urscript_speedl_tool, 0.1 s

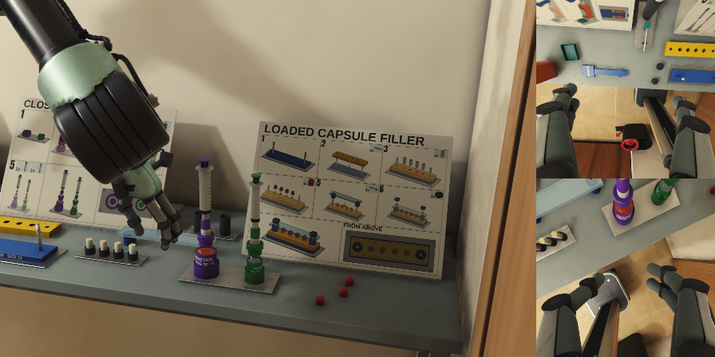R -194 461 987, 17 97 19, 81 -3 -59, 58, tips 0 -38 145, 12 37 147, -12 37 147. L -861 288 1282, 0 100 0, 97 0 -22, 126, tips 0 75 145, 12 -74 147, -12 -74 147. Base. Camera 604, 1 34 94, 100 -2 0

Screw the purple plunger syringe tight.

halt
